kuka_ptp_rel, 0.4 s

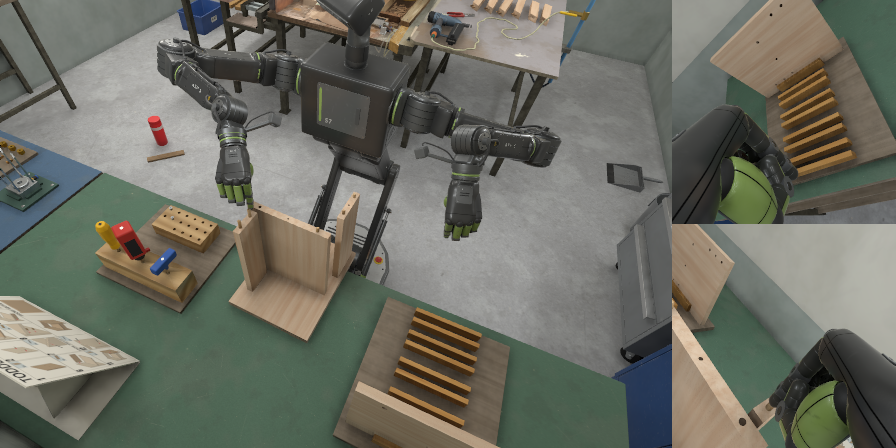R joints 112 43 -99 112 68 -44 54, 523 -46 1117, 24 25 -94, 81 49 33, 0, tips 21 44 80, 18 44 123, 6 44 74, -10 40 67, -22 39 60. L joints 109 92 -82 131 74 -92 49, 362 402 1090, -3 10 -100, -96 -26 0, 0, tips 21 -44 81, 18 -47 124, 6 -43 74, -9 -40 66, -22 -39 60. Torso joints 417. Base. Camera 990 356 1778, -60 -23 -77, -42 91 6

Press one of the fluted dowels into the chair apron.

R: PTP_REL {A1 -2.91, A2 0.25, A3 -0.49, A4 1.09, A5 -4.70, A6 0.82, A7 2.47}
R: SET_index({index_x -0.2, index_y 0.7, index_z -0.1})
L: PTP_REL {A1 -0.03, A2 -0.04, A3 -0.02, A4 -0.05, A5 -0.02, A6 0.02, A7 -0.01}
